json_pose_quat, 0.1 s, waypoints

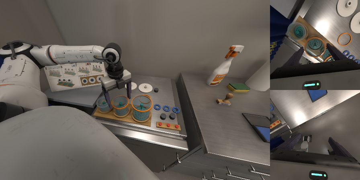R 400 -300 245, 0 0 -100, -11 -99 0, 128. L 333 330 100, -1 0 -100, 97 -23 0, 106. Base. Head 40 42. Camera 134 54 479, 57 48 -67, 64 -76 0
{"right": {"position": [0.400, -0.300, 0.245], "rotation": [0.001, -0.999, 0.055, -0.001], "gripper": 0.128}, "left": {"position": [0.333, 0.330, 0.100], "rotation": [0.001, -0.785, -0.620, 0.002], "gripper": 0.106}, "base": [0.000, 0.000, 0.000], "head": [0.701, 0.733]}

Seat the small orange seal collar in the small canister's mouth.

{"right": {"position": [0.400, -0.301, 0.246]}, "left": {"position": [0.333, 0.330, 0.120], "rotation": [0.001, -0.785, -0.619, 0.001], "gripper": 0.107}, "base": [0.000, 0.000, -0.001], "head": [0.683, 0.733]}
